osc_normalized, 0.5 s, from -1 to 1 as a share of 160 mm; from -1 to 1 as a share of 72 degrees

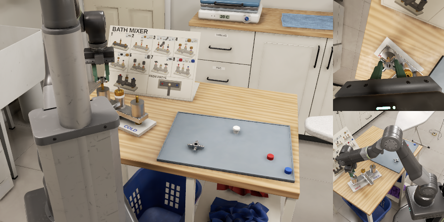R 570 -225 156, 0 0 -100, -28 -96 0, 33. Base. Camera -660 67 737, 78 -36 -51, -42 -91 0

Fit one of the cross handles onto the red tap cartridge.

[-0.004, 0.006, -0.058, 0.000, 0.000, 0.000, 0.67, 0.000, 0.000, 0.000]
